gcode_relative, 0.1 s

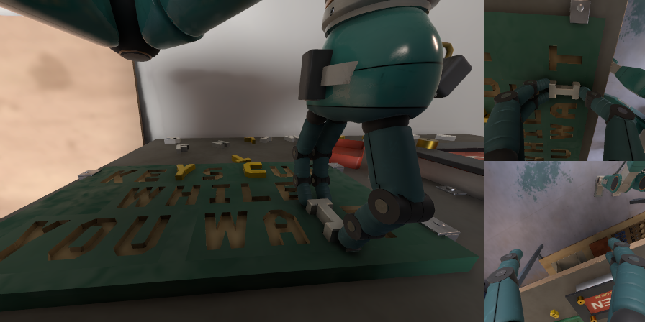R 287 -495 155, 0 -1 -100, 0 100 -1, 126, tips 0 -75 146, 12 74 147, -12 74 147. L 338 -6 33, 1 -1 -100, -91 -41 0, 42, tips 0 30 145, 12 -30 147, -12 -30 146. Base. Camera 183 32 133, 88 32 -34, 34 -94 0

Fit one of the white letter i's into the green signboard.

T2 G91 G1 X0.0 Y0.0 Z1.6 A0.0 B0.0 C0.0 S45.2
T2 M100 (thumb) 0.0 1.8 -0.3
T2 M100 (index) 0.0 -2.3 0.1
T2 M100 (middle) 0.0 -2.3 0.1
